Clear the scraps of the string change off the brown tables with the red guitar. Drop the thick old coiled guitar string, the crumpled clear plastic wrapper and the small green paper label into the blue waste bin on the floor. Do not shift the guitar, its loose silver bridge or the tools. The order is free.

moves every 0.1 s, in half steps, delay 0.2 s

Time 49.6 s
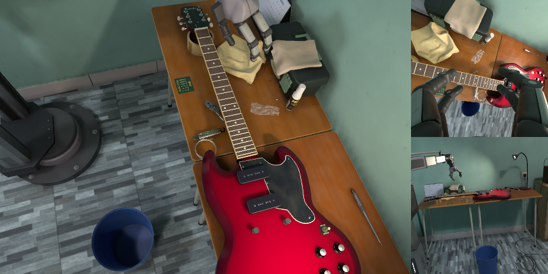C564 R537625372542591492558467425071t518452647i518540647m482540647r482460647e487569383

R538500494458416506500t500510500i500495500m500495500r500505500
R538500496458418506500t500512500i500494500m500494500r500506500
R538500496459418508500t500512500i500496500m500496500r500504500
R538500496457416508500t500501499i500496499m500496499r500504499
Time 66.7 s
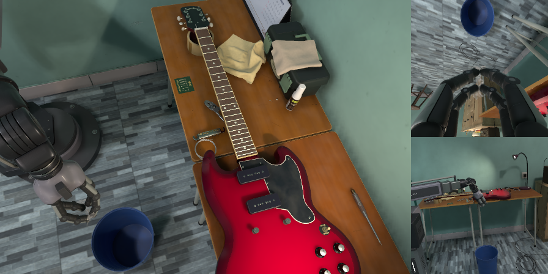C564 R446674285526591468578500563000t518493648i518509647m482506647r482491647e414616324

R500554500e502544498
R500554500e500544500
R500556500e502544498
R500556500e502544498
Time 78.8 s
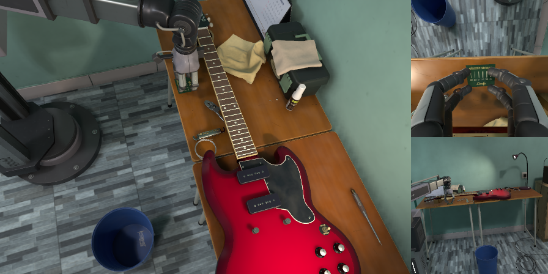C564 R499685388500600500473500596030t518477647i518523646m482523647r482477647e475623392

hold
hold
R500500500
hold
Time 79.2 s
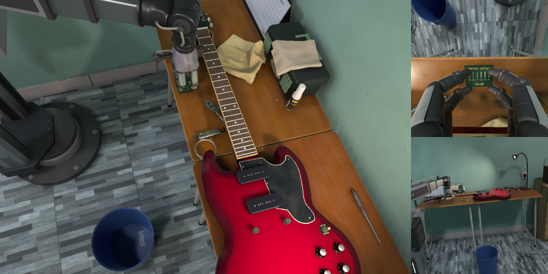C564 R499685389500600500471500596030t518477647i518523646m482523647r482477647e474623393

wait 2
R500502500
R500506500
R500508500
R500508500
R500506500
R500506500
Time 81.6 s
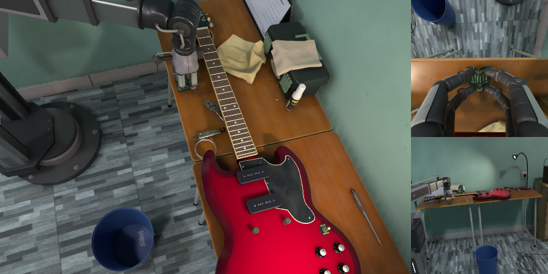C564 R499687388500600500471500596014t518486647i518516646m482516647r482485646e474625393

Rt500505500i500496500m500495500r500505500
Rt500505500i500496500m500495500r500505500
Rt500505500i500495500m500495500r500505500
Rt500505500i500495500m500495500r500504500
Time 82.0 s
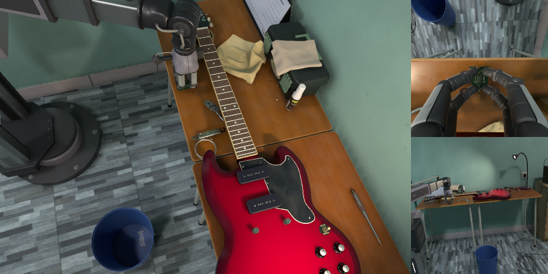C564 R499687388500600500471500596005t518491647i518512646m482511647r482489646e474625393

Rt500506500i500495500m500494500r500505500
Rt500501499i500494499m500498499r500506499
Ri500498499r500507499
Rt500506497i500493497m500492497r500506497
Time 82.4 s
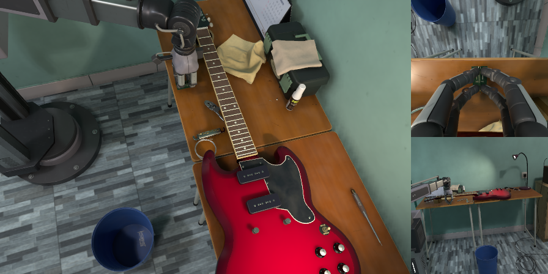C564 R499686388500600500471500596000t518494648i518510648m482508648r482493648e474625393

Rt500510496i500488495m500487495r500511495
Rt500511496i500487495m500485494r500512494
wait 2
R500500502
R500490502e500490500
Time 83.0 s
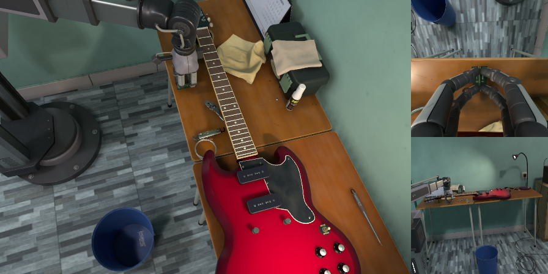C564 R499687388500600500471500596000t518494647i518510647m482509647r482493647e474625393

R500476500e500476500
R500468500e500470500
R500476500e500476500
hold
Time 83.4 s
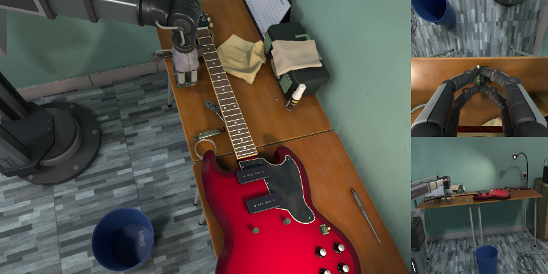C564 R499683388500600500471500596000t518495648i518510647m482509647r482493647e474623393

hold
hold
hold
hold
hold
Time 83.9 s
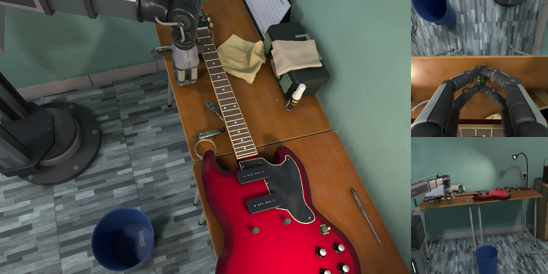C564 R499681389500600500471500596000t518495648i518510647m482509647r482493647e474620393

R483500470499510496500
R466498436499520490500
R450496408495530481500
R444494393491536469500
R439488388490538461500
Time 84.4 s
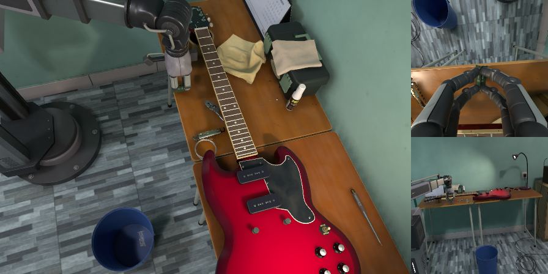C564 R494681379505600499481502598000t518495648i518510647m482509647r482493647e469620388

R437480386488538459500
R439478388489538465500
R441480389492536475500
R443488385498538484500
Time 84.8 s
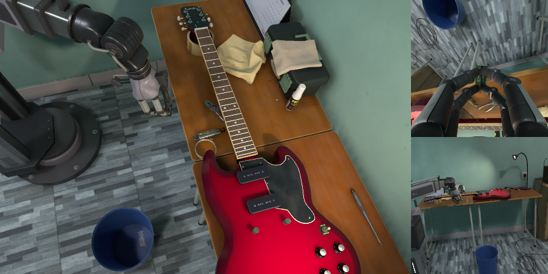C564 R481678355530594487511510599000t518495648i518510648m482508647r482493647e443620374

R442494383501538492500
R445498385504538497500
R443500387504538497500
R443500385504536497500
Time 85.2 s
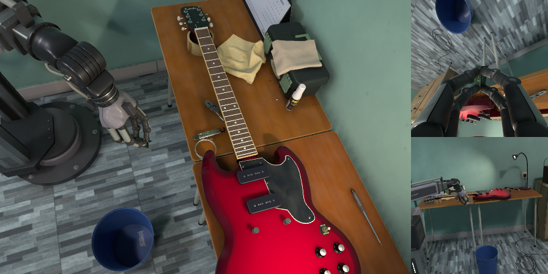C564 R469676329535591477539508592000t518495648i518510648m482508647r482493647e427620360

R443500385504536497500
R445500385504536497500
R445500389504534497500
R454500406502530498500
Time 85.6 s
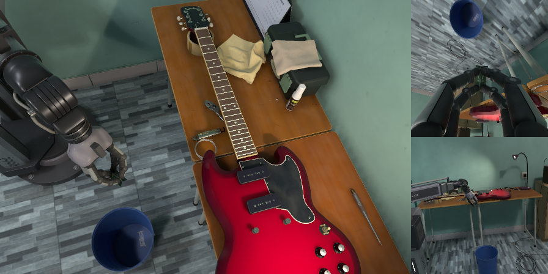C564 R456676304531591472563503578000t518495648i518510648m482508647r482493647e420620341

R463498427502524498500
R480498459
R494500487500504500500
hold
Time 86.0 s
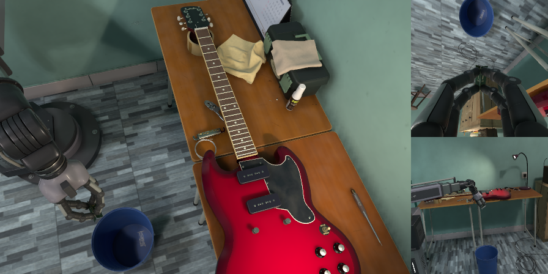C564 R446676285527591468577500564000t518495648i518510648m482508647r482493647e414620325

hold
R500502500
R500506500
R500514500e500514502
R500520500e500522502
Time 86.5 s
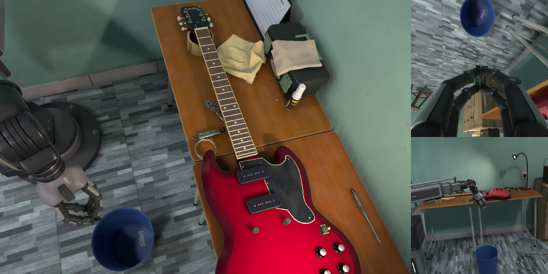C564 R446676284526591468577500563000t518495648i518510648m482508647r482493647e414620324

R500528500e500528502
R500534500e500534502
R500540500e500538500
R500546500e502542500
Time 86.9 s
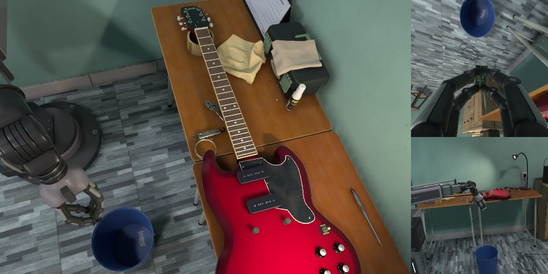C564 R446679284526591468577500563000t518495648i518510648m482508647r482493647e414624324

R500554500e504544497
R500556500e505544495
R500554500e504544497
R500552502e502542500
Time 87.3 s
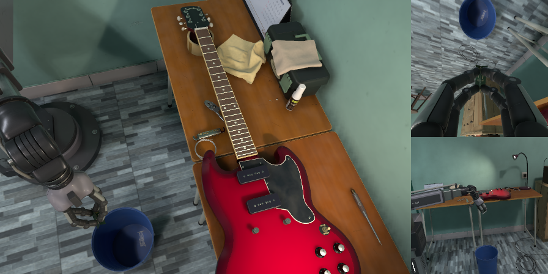C564 R446689284526591468577500563000t518495648i518510648m482508647r482493647e414633323

R500554500e502544500
R500554500e502544500
R500554500e502542498
R500554500e502544500
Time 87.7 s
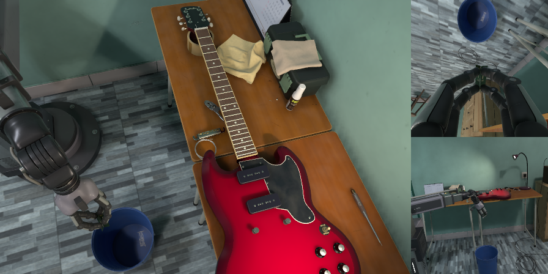C564 R446700285525592469577500563000t518495648i518510648m482508647r482493647e414643323

R500554500e502544500
R500556500e500544500
R500556500e502544500
R500554500e502544500
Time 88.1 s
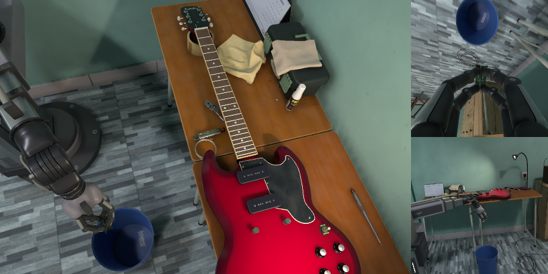C564 R446710285525592469577500563000t518495648i518510648m482508647r482493647e415653323

R500552500e500544502
R500554500e500544500
R500554500e502544500
R500554500e502544500
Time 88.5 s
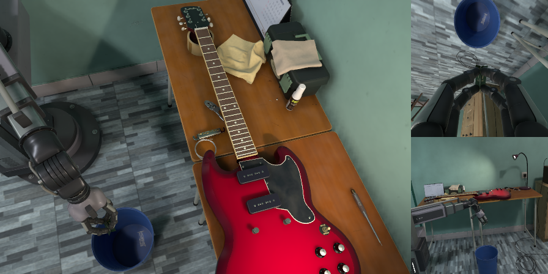C564 R446720285525592469577500563000t518495648i518510648m482508647r482493647e414663323

R500554500e502544500
R500556500e502544500
R500554500e502544500
R500554500e500544500
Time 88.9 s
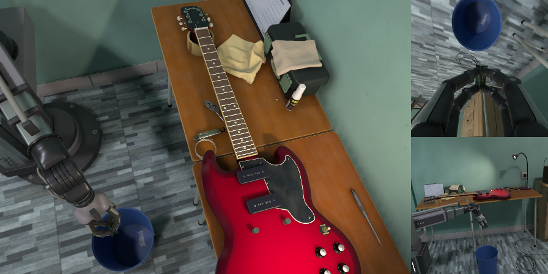C564 R446730285525592469577500563000t518495648i518510648m482508647r482493647e415673323

R500554500e500544500
R500556500e500544500
R500552500e500544500
R500554500e500544500
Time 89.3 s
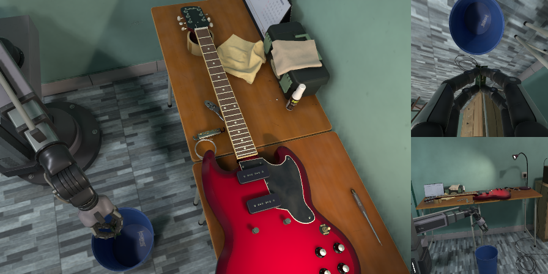C564 R446740285525592469577500563000t518495648i518510648m482508647r482493647e415683323

R500552500e500544500
R500554500e502544500
R500554500e502544500
R500554500e502544500
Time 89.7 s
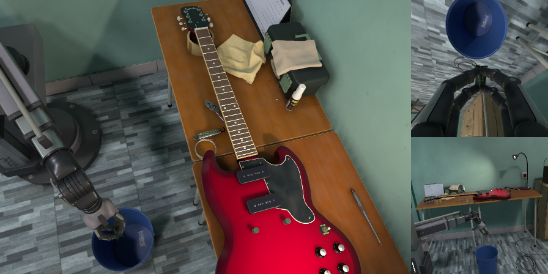C564 R446750285525592469577500563000t518495648i518510648m482508647r482493647e414693323

R500552500e500544500
R500552500e498544502
R500546500e497544505
R500538500e497542505
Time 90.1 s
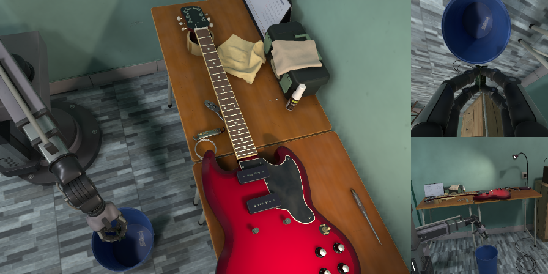C564 R446760285525592469577500563000t518495648i518510648m482508647r482493647e415703323

R500530500e497532505
R500520500e498520502
R500510500e500510500
R500504500
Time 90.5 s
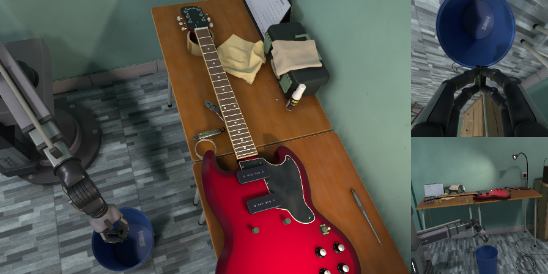C564 R446768285526591468577500563000t518495648i518510648m482508647r482493647e414712324

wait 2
Rt500508496i500489495m500489495r500510495
Rt500498498i500498498m500499498r500500498
Rt500487499i500509499m500511499r500489499
Rt500483500i500513500m500515500r500485500
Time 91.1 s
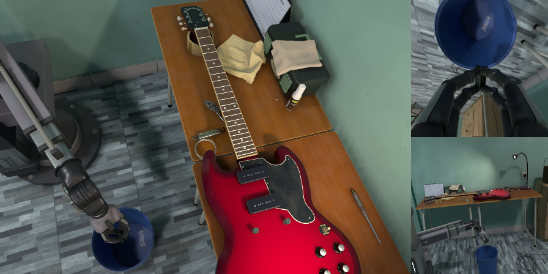C564 R446769285526591468577500563000t518495648i518510647m482508647r482493647e414713324

Rt500484500i500514500m500515500r500485500
Rt500492500i500508500r500491500
Rm500503500
hold
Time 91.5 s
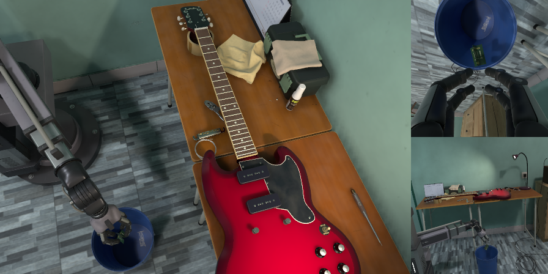C564 R446769285526591468577500563024t518479647i518520647m482520647r482481646e414713324

hold
Rt500501500
hold
hold
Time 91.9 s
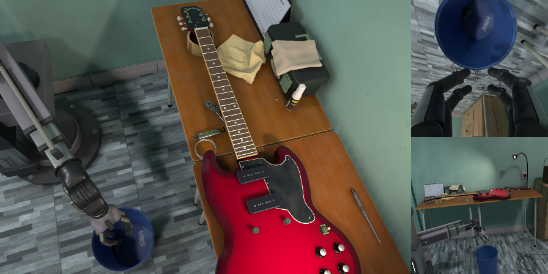C564 R446769285526591468577500563030t518477647i518523646m482523647r482477646e414713324

hold
Rt500478500i500486498m500488499r500484501
Rt500467500i500481493m500481493r500479502
Rt500468500i500481493m500481493r500479502
Rt500480499i500482491m500482491r500479499
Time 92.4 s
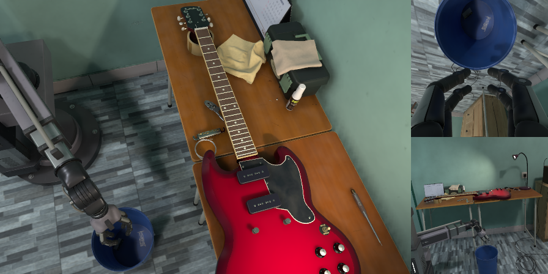C564 R446769285526591468577500563031t518474647i518521646m482521647r482475646e414713324

Rt500488500i500483490m500486493r500480499
Ri500484489r500483498
Rt500496500i500485488m500494497r500489499
Ri500489489
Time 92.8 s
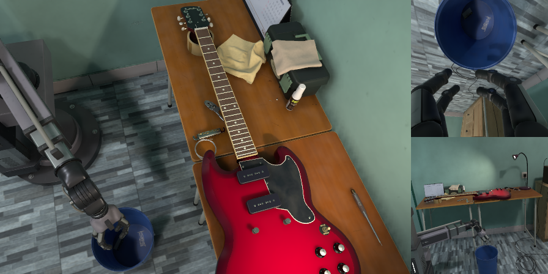C564 R446769285526591468577500563041t518441647i518498637m482499638r482448647e414713324

Ri500492490
Ri500495492
Ri500497493
Ri500498493
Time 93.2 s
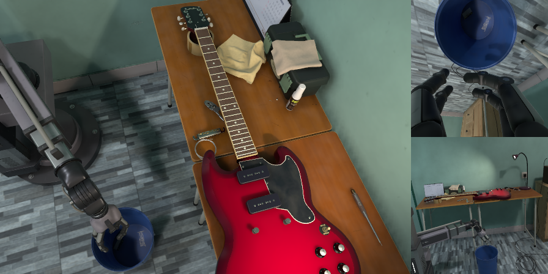C564 R446769285526591468577500563030t518437647i518483623m482493635r482438647e414713324

Rt500501500i500499494
R500496500i500499494
R500490500t500501500i500500494
R500482500i500500494e500482500
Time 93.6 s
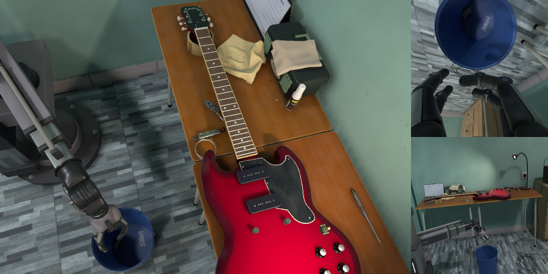C564 R446769285526591468577500563027t518437647i518479615m482493635r482438647e414713324

R500474500t500501499i500500495e500476500
R500466500t500502499e500466500
R500460500e500462500
R500454500t500502500e498458502
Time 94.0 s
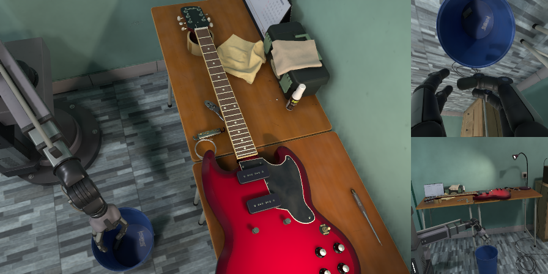C564 R446766285526591468577500563025t518438647i518479608m482493635r482438647e414710324

R500448500t500502500e497456505
R500440500t500502500e495456507
R500444500t500502500e495456507
R500448500e498456502
